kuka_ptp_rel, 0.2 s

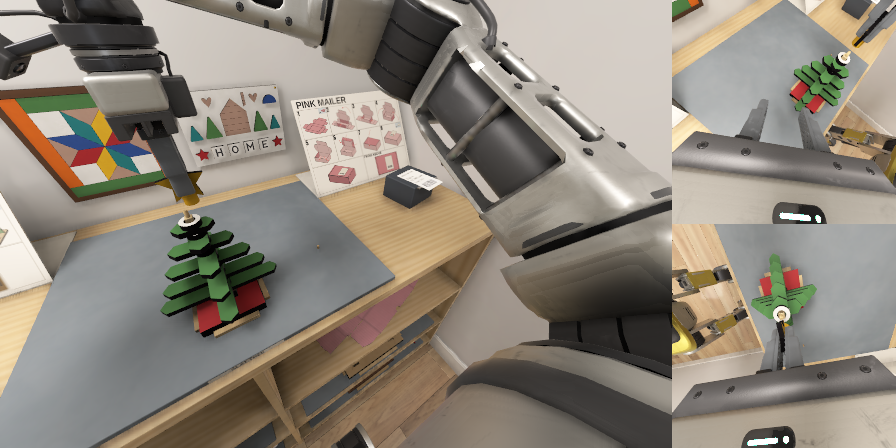R joints 115 11 -87 77 -67 103 -21, 432 -7 263, 0 0 -100, 100 0 0, 5. L joints 92 69 -68 111 -68 68 -16, 449 196 249, 35 -61 -70, -87 -50 0, 44. Torso joints 370. Base. Head -31 39. Camera 113 -43 404, 66 -40 -63, -52 -86 0

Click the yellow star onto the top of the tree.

R: PTP_REL {A1 -0.05, A2 -1.71, A3 0.00, A4 -1.09, A5 -0.06, A6 -0.27, A7 0.55}
R: GRIP(0.2)
L: PTP_REL {A1 -0.18, A2 0.23, A3 0.10, A4 -0.01, A5 0.21, A6 -0.24, A7 -0.36}
